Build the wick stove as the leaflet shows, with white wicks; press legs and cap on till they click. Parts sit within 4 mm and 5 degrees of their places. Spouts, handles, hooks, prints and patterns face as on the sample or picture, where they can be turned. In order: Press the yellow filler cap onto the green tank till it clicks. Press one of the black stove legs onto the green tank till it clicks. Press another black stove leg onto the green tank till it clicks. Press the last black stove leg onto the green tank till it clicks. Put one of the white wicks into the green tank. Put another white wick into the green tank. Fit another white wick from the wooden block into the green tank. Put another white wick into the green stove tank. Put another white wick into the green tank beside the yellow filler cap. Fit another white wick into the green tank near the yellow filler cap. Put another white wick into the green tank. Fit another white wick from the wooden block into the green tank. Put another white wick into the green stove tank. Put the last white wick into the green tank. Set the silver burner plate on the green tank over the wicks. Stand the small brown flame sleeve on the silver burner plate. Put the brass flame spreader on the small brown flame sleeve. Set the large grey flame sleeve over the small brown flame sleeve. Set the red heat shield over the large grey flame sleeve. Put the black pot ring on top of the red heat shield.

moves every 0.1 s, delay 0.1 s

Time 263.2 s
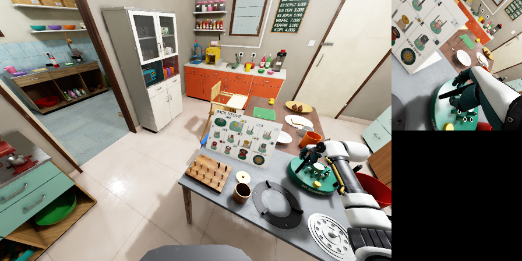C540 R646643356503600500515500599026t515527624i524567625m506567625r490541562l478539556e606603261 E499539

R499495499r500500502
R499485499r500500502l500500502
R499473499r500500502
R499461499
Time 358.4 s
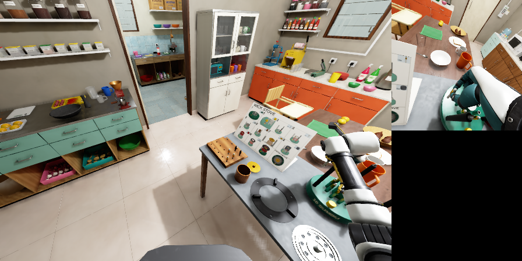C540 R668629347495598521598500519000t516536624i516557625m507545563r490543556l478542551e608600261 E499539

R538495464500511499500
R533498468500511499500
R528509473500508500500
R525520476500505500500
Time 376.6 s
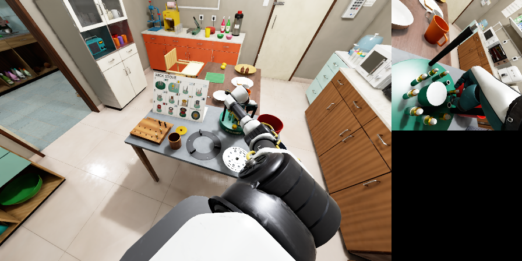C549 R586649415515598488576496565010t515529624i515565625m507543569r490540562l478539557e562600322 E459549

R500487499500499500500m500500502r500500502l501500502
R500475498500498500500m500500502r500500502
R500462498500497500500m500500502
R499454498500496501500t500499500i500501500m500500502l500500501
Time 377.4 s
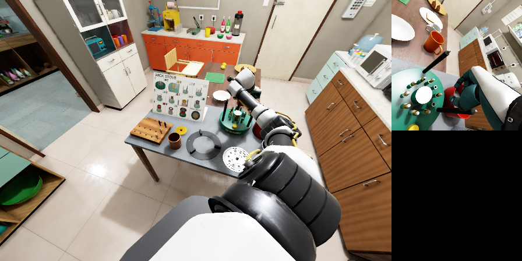C549 R584624415515598490571496571011t515529624i516566625m506543574r490540566l479539560e574589322 E459549

R469466490499496500500
R463475489499495500500
R462485489500490502500
R466492491500485503500
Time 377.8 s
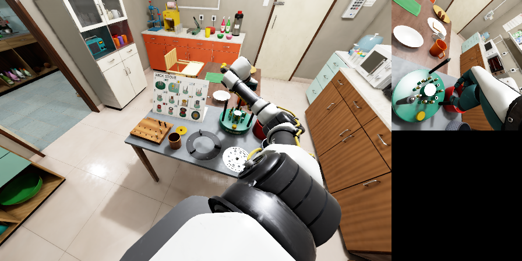C549 R571612411515598491565497576011t515529624i516566625m506543574r490540566l479539560e575586323 E459549

R469497490499482502500
R466501489499481503500
R457503487499483503500
R449505486500485503500
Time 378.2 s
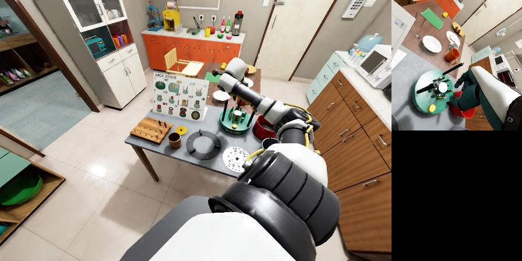C549 R557612408514599494545499589011t515529624i516566625m506543574r490540566l479539560e582580321 E459549

R443507486500486503500
R443506486500486502500
R443506486499485502500
R445506486499485501500
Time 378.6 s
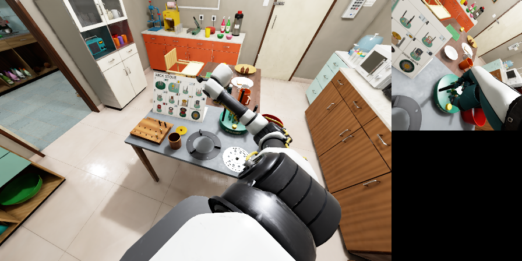C549 R535615402512599496526501597011t515529624i516566625m506543574r490540566l479539560e570596320 E459549

R446506485500486502500
R446506485500486502500
R445506485500486502500
R444505485500486502500
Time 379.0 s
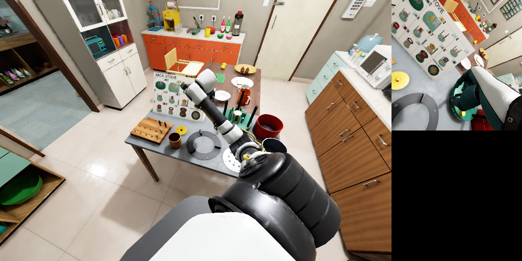C549 R512618397510599498505502600011t515529624i516566625m506543574r490540566l479539560e549610319 E459549

R445506485500486502500
R445506485500485502500
R446506485500485502500
R446505485500486502500
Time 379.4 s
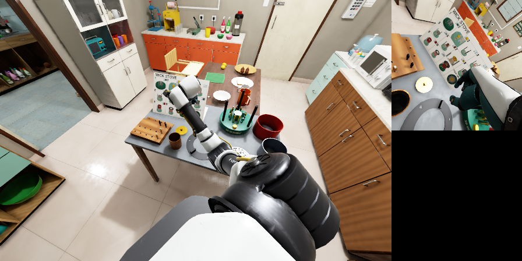C549 R490621392508600499484502599011t515529624i516566625m506543574r490540566l479539560e527618314 E459549

R445506485500486502500
R447506485500486502500
R455504487500484503500
R465503490499483503500
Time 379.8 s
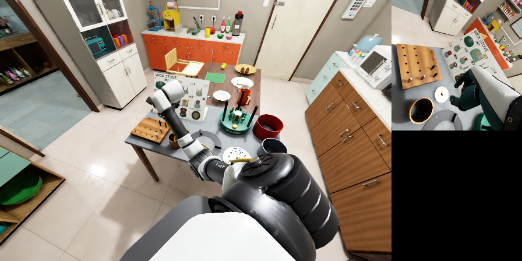C549 R467624387505600500464502593011t515529624i516566625m506543574r490540566l479539560e508619307 E459549

R473503492499483503500
R475506492500484502500
R470512491500488502500
R464519490500493502500
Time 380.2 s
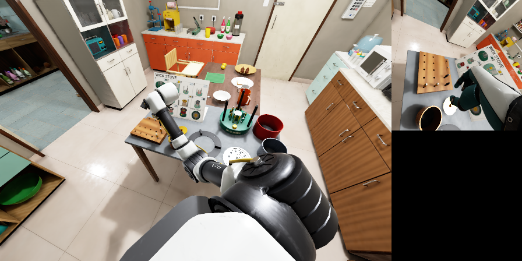C549 R455626384502600501443501582011t515529624i516566625m506543574r490540566l479539560e503618305 E459549

R465527490500496501500
R471533491501497500500
R480539493501497500500
R488541495500497501500
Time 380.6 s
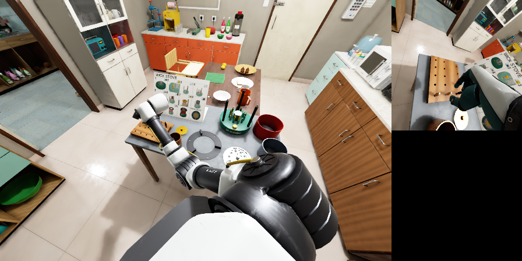C549 R442639381501600500438500579011t515529624i516566625m506543574r490540566l479539560e496618299 E459549

R495537497500497501500
R498527498
R499514499
R499504498
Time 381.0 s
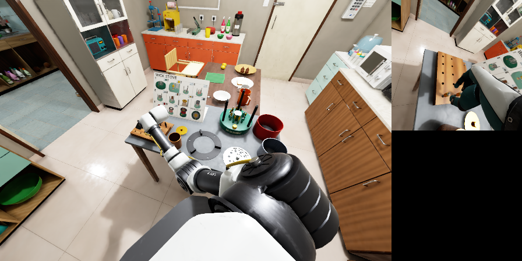C549 R440653380500600500436500576011t515529624i516566625m506543574r490540566l479539560e497621296 E459549

hold
hold
hold
R500508500500499500500
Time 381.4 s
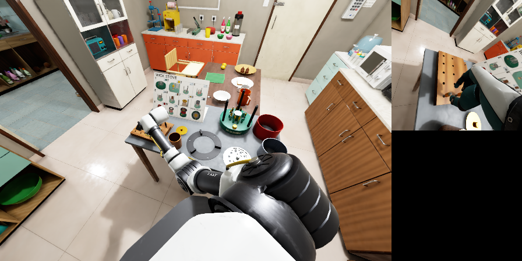C549 R440654380500600500436500576011t515529624i516566625m506543574r490540566l479539560e497621296 E459549

R500517500t500504500i500496500
R501519499
R500514499i500496500
R500507499t500503500i500496500
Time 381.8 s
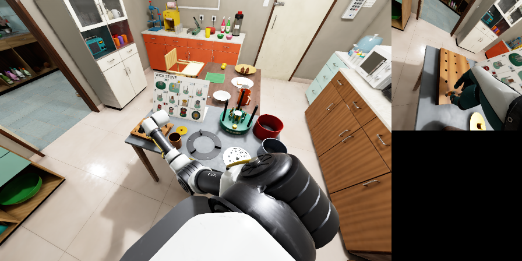C549 R440660380500600500435500576006t515532624i516563625m506543574r490540566l479539560e498621296 E459549

Rt500503500i500496500
R500499498t500503500i500496500
Rt500503500i500495500
Rt500499500i500499500
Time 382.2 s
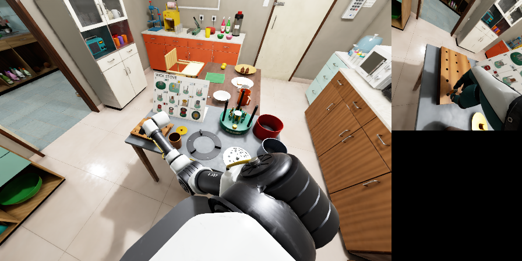C549 R440662380500600500435500576002t515534624i516559626m506543574r490540566l479539560e498622295 E459549

R500498499t501504499i501495498m500500499r500500499l500500499
Rt501509497i502492497m501500497r500500497l501500497
Rt501512496i502491496
Rm500500497r500500497
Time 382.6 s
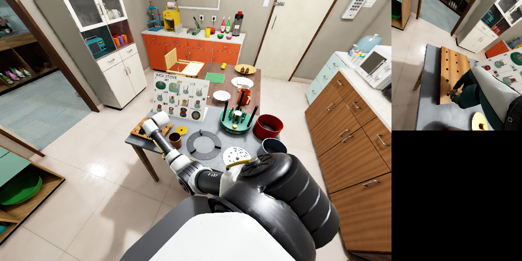C549 R440662380500600500435500576001t515535624i517557625m506543572r490540564l479539558e498622295 E459549

R500492499i501491497m500500497r500500497l501500498
R500481499t501510497i501490497m500500497l501500498
R503470501m500500497r500500497l500500498
R509462505m500500497r500500497l500500498
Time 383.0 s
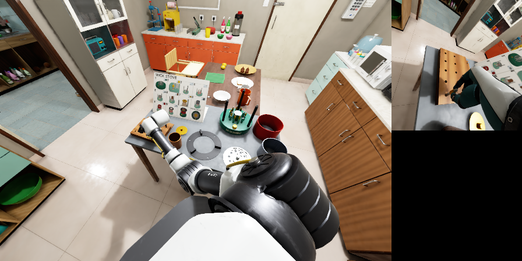C549 R440657380500600500435500576000t515536624i516557625m507543569r490540561l479539555e498621296 E459549

R515463509500502501500
R520473513500507500500t501506498i501494498m500500497r500501498l500501498
R528483518500511500500t501503499i500497499
R537486524500514500500m500501499r500502500
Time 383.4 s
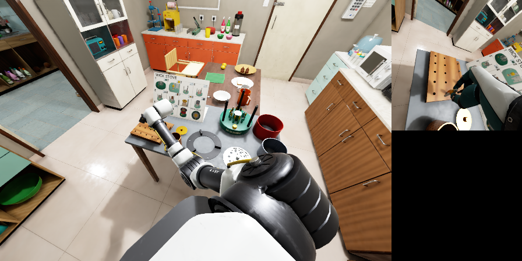C549 R447645385500600500440500580000t515535624i516557625m507544566r490540558l479540553e500620300 E459549

R543486528500515500500t501504499m500501501l500501500
R546486530500515500500l500500501
R546485531500514500500
R545485530500514499500
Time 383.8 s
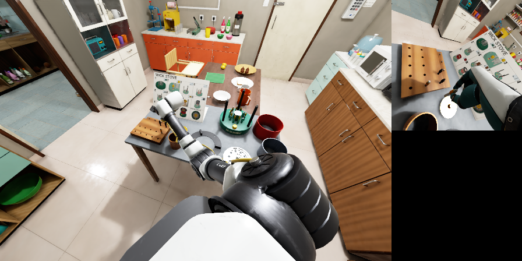C549 R464640397499600500458499591002t515535624i516558625m507545566r490542559l478541553e510619308 E459549

R545485529500515499500
R546484528501515500500
R547484525501515500500
R549485524500515500500
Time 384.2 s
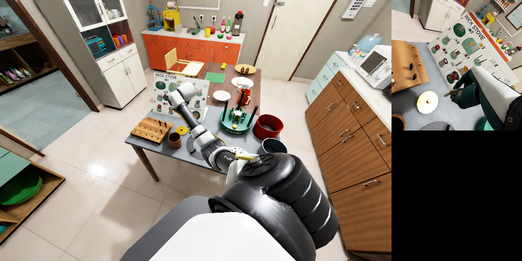C549 R483635409500600501477499597002t515535624i516558625m507545566r490542559l478540553e520615316 E459549

R551485522500515500500
R551485519500515499500
R551485516500515499500
R552484514501515500500
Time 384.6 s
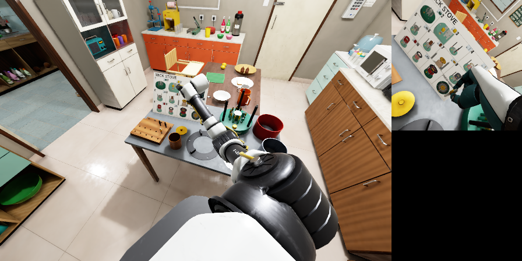C549 R504629418500600500499500600002t515535624i516558625m507545566r490542559l478540553e532609323 E459549

R554484512501515500500
R553485509500515500500
R554484506500515499500
R555484504500515499500
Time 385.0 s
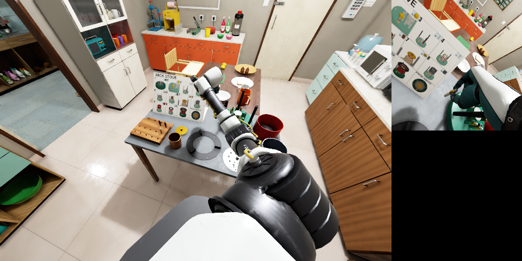C549 R526624423500600500520500598002t515535624i516558625m507545566r490542559l478540553e544604326 E459549

R554485501500515500500
R555485500500515500500
R555485498500515500500
R554485497500514499500
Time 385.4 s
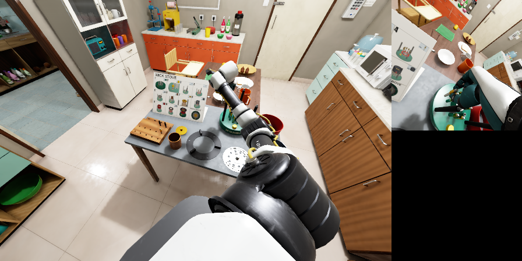C549 R549618424500600500541500591002t515535624i516558625m507545566r490542559l478540553e559596327 E459549

R550486497500515499500
R542489497500518500500
R535494498500518500500
R533499498500516499500t500505499i501495499m500499501r499500501
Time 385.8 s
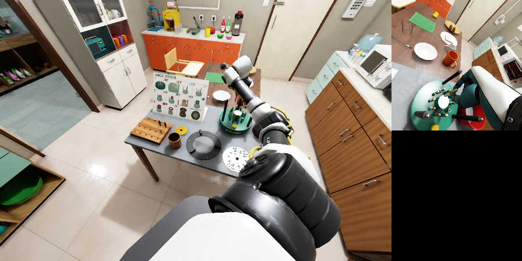C549 R568614423500600500561500579002t515535624i516558625m507545566r490542559l478540553e569588326 E459549

R534507498500512499500
R534518497501508500500
R530529497501505500500
R522537497500504500500
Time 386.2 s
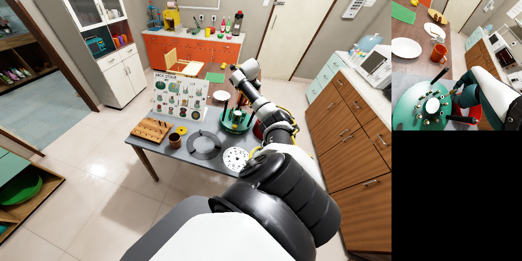C549 R582620423501600500572499569001t515535624i516558626m507544567r490542560l478540554e572586325 E459549

R511538498500504500500
R503532498i501494498m500501499r500500499
R499520498
R499508498500501499500t501506499
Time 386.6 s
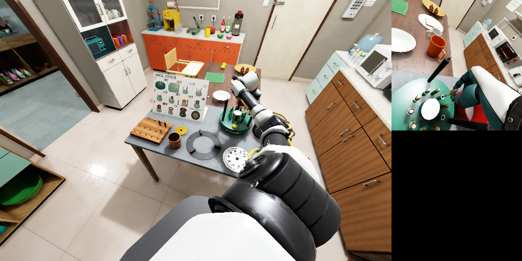C549 R587634422500600500575500566001t515535624i516558625m507544566r490542559l478540554e570590324 E459549

hold
hold
hold
R500501496502500500500
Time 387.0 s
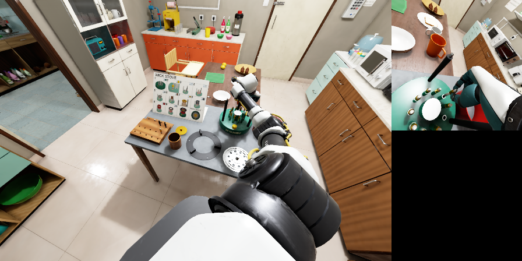C549 R587636423501600500576499565001t515535624i516557625m507545566r490542559l478540553e568592324 E459549

R500504494502500499500
R500506495502500499500
R499505497
R499503498
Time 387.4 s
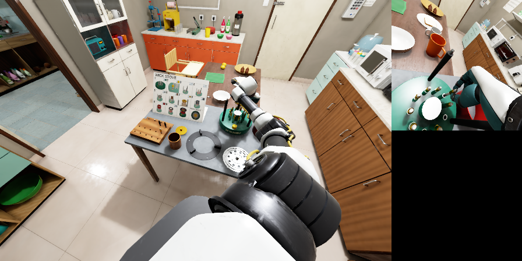C549 R587638422502600502576497565001t515535624i516558625m507545566r490542559l478540553e571592322 E459549

hold
hold
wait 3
R499499498
hold
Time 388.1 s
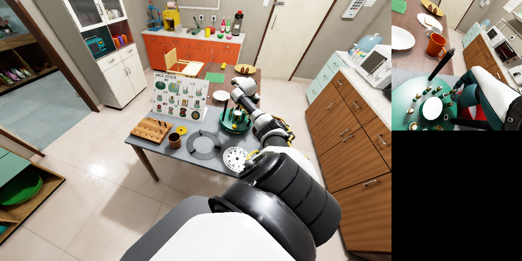C549 R587639422502600502576497565001t515535624i516558625m507545566r490542559l478540553e571593322 E459549

hold
R499506498
R499514498
R499520498t502508498i501494498m500500499r500501499l500501499
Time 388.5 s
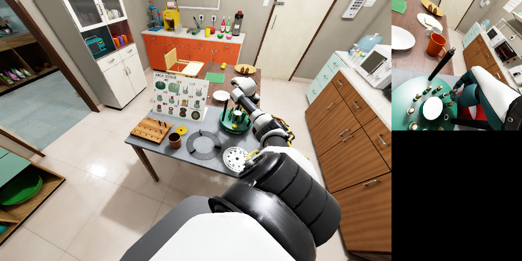C549 R587640422502600502576497565001t515535624i516557625m507545566r490542559l478540553e570593322 E459549

R499524499t502509497i501492498m500500498r500501498
R499523499t502510497i501491497l500501498
R498519498i501490497m500500498r500501498
R499512498t502510496i502489496
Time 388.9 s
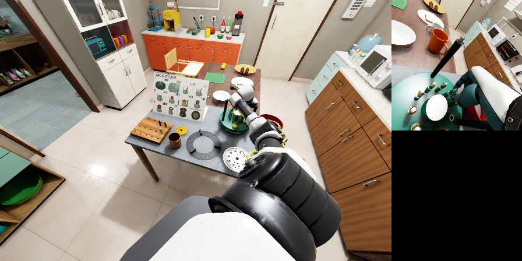C549 R587648422502600502576497565000t516536624i516558626m507545564r490542557l478541552e566597323 E459549

R499505498t501508497i501492497
R499501498t500503499i500498499m500500501r500499500
R499497498t500499500i500501500m500500501r500499501
Rt500496500i500503500
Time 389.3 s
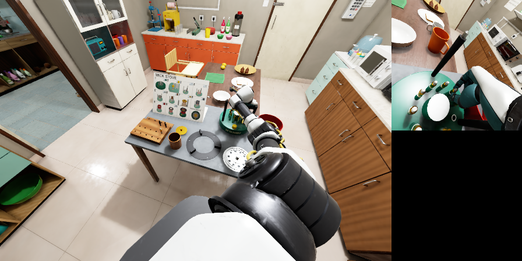C549 R587650422502600503576497565000t516536624i516558625m507545563r490543556l478541551e565598323 E459549

R499497498t500495500i500505500
Rt500494501i499506500m500500502r500500502l501498503
Rt500496501i499504500m500497505r500497504l501498505
Rm500498505r500499506l501498505
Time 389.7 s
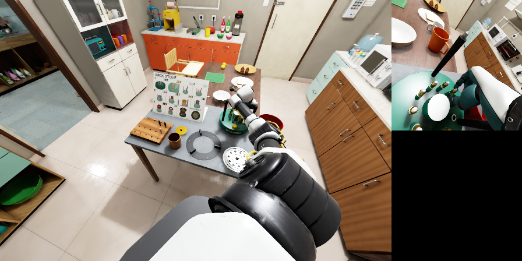C549 R587649422502600502576497565008t515531624i516563625m507545565r490542558l478541552e566597322 E459549

Rm500500503r500500504l500500502
Rm500500502r500500504l500500502
R500497499m499500502r500500502l500500502
Rr500500502
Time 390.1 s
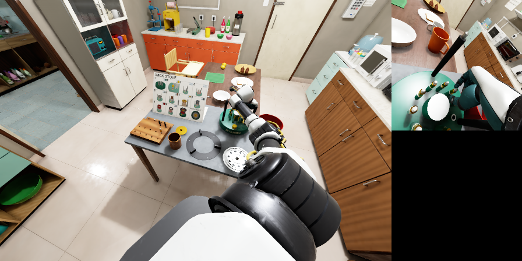C549 R587649422502600502576497565010t515529625i515565625m507543569r490541563l478539556e566597322 E459549

Rm500500502r500500502l501500502
Rm500500502
Rm500500502
Rm500501502
R499492498
R499481498500499500500
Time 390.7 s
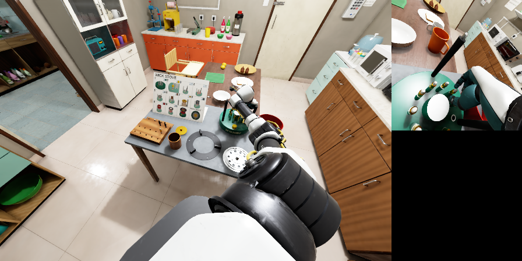C549 R587649422502600502576497565010t515529625i515565625m506542573r490540566l479539559e566597322 E459549

R499468498500498500500m500501501
R500458498500497499500
R498453498499496499500i500501500
R495450499499496499500
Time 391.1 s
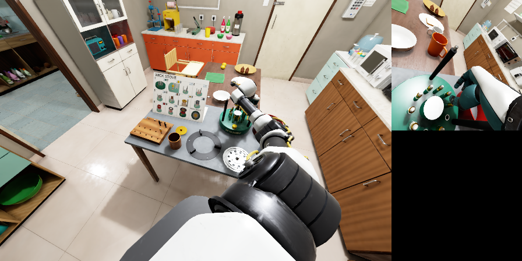C549 R587639422502600502574497567011t515529625i515565625m507544574r490540566l479539559e572593321 E459549

R488453499499497499500
R481457500500497499500
R471464502500495499500
R461475503499492498500
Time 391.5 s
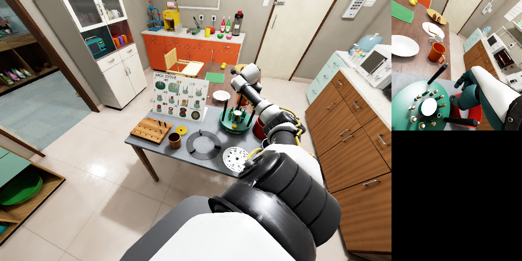C549 R582620422504600502571496571011t515529625i515566625m507544574r490540566l479539559e575585323 E459549

R452488503498488497500
R447499504498485496500
R445507505499485496500
R445511505499488497500
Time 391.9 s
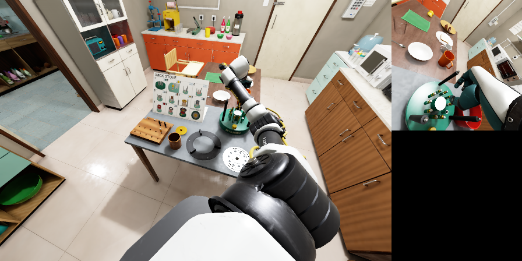C549 R565614424507600500559495581011t515529625i515566625m507544574r490540566l479539559e563591327 E459549

R445513504499489497500
R444514503499489497500
R445514501499490497500
R446514498499490498500
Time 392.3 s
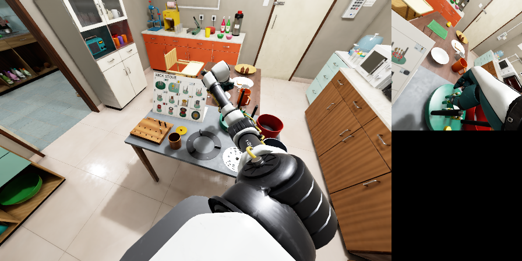C549 R542620427512599500544495590011t515529625i515566625m507544574r490540566l479539559e544599329 E459549

R445514495500489498500
R446513493500489497500
R447514490499489497500
R447514488499489497500
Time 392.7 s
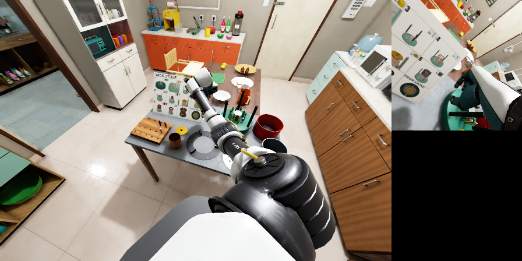C549 R520626426516599501530494595011t515529625i515566625m507544574r490540566l479539559e528603328 E459549

R447514485499490497500
R448514482499490498500
R450514479499489498500
R450514477499489497500
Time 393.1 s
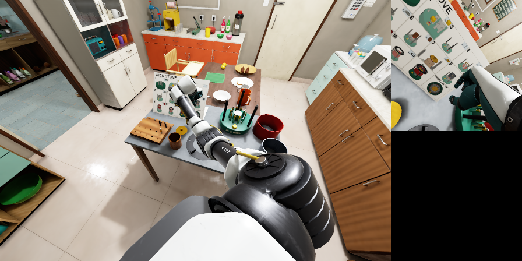C549 R499633421519598502515495599011t515529625i515566625m507544574r490540566l479539559e514606323 E459549

R451513475499490497500
R452513472499490498500
R454514471499490498500
R454514470499489497500
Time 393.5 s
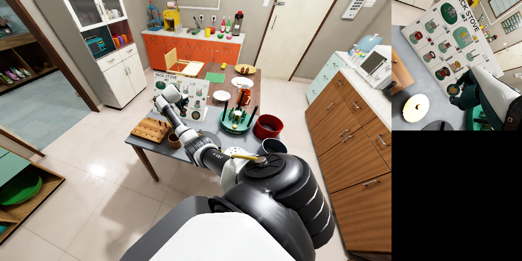C549 R478639412523597503500497600011t515529625i515566625m507544574r490540566l479539559e503610315 E459549

R453513470499489497500
R453513470499490498500
R455513471499490498500
R457512472499489497500
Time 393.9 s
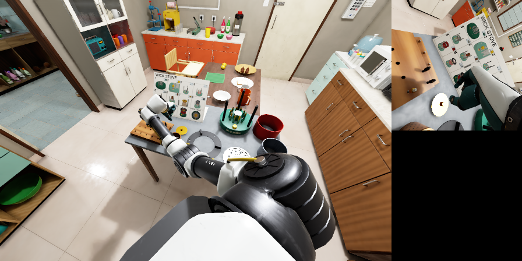C549 R459645400526596506484498599011t515529625i515566625m507544574r490540566l479539559e493612307 E459549

R466513478499491498500
R478515486
R490513493500499500500
R496506496
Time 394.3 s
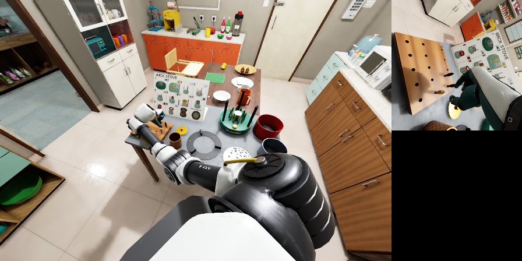C549 R445651392528596508473500596011t515529625i515566625m507544574r490540566l479539559e486611301 E459549

hold
hold
hold
R500508499
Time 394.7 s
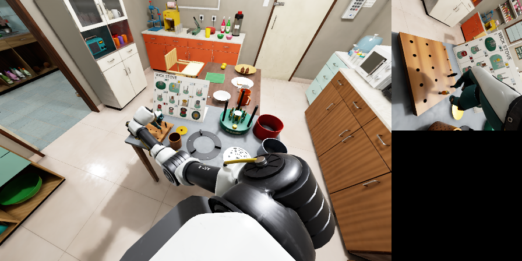C549 R444653391528596508473500596011t515529625i515566625m507544574r490540566l479539559e485611300 E459549

R501517500t500506500i500496500
R501520500
R500515499501500500500t500506500i500495500
R500508498t500505500i501495500
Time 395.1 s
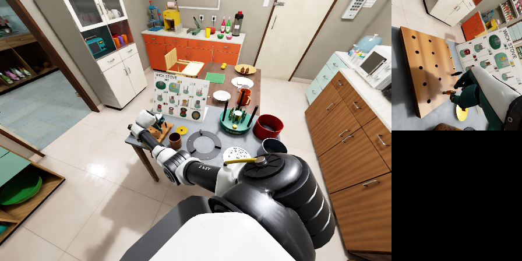C549 R444660392528596508473500596005t515533625i515562625m507544574r490540566l479539559e486611301 E459549

R500502498t500505500i501495500
Ri500497500
Rt500504498i500496498r500500499
Rt501508497i501492497m500500497r500500497l500500498
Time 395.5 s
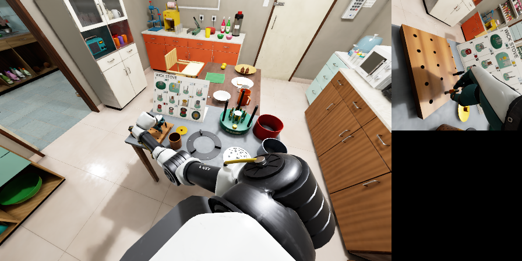C549 R444662392528596508473500596001t515536625i516560626m507544574r490540566l479539559e486611301 E459549

Rt501511496i502489496
Rt501511496m500500497r500500497l501500497
Rt501511496m500500497r500500497
Rm500500497r500500497l501501498
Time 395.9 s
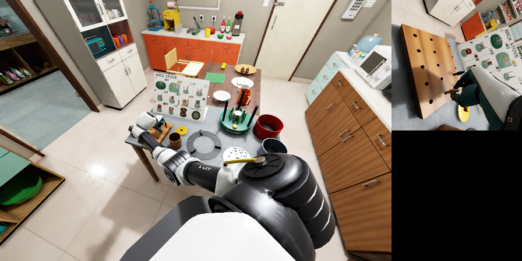C549 R444662392528596508473500596000t515537624i516559625m507544571r490540563l479539557e486611301 E459549

R500493499m500500497r500500497l500500498
R500484499
R500472498m500500497r500500497l500500498
R500462498
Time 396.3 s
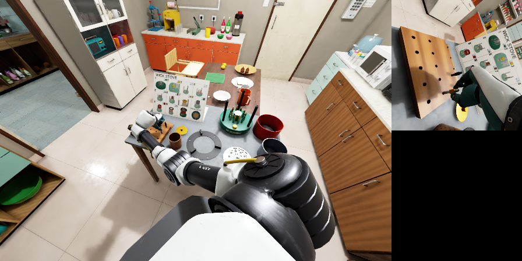C549 R444658392528596508473500596000t515537624i516559625m507544568r490540560l479539554e486611300 E459549

R500461498
R500468499m500500497r500501498l500501498
R500479499
R500490499
